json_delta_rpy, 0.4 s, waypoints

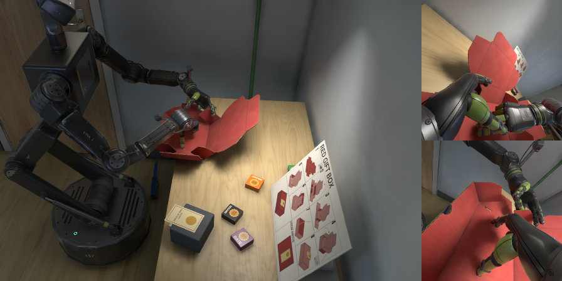R 490 -17 795, 0 3 -100, 17 99 3, 96, tips 15 -13 123, 24 106 124, 7 105 125, -10 40 66, -21 39 60. L 545 68 882, -9 -99 -10, -99 8 15, 96, tips 15 12 123, 24 -106 124, 6 -107 125, -9 -40 66, -21 -39 59. Base. Camera 641 -1244 1888, -2 74 -67, 100 5 2

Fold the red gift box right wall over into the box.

{"right": {"position": {"x": -1.5, "y": -2.1, "z": -12.1}, "rotation": {"roll": -1.9, "pitch": 1.1, "yaw": -0.1}, "thumb": {"thumb_x": -0.1, "thumb_y": 1.1, "thumb_z": 0.1}, "index": {"index_x": 0.2, "index_y": -0.5, "index_z": -0.1}, "middle": {"middle_x": -2.0, "middle_y": 4.2, "middle_z": 1.4}, "ring": {"ring_x": -0.1, "ring_y": -0.7, "ring_z": -0.5}, "little": {"little_x": 0.3, "little_y": 0.0, "little_z": 0.0}}, "left": {"position": {"x": -42.1, "y": 3.1, "z": -3.2}, "rotation": {"roll": 0.2, "pitch": 1.1, "yaw": 0.0}, "thumb": {"thumb_x": 0.2, "thumb_y": 0.0, "thumb_z": 0.0}, "index": {"index_x": 0.3, "index_y": -0.6, "index_z": -0.1}, "middle": {"middle_x": -0.5, "middle_y": 0.4, "middle_z": 0.1}, "little": {"little_x": 0.2, "little_y": 0.0, "little_z": 0.1}}, "base": {"forward": 0.1, "left": 0.0, "turn_left": 0.0}}
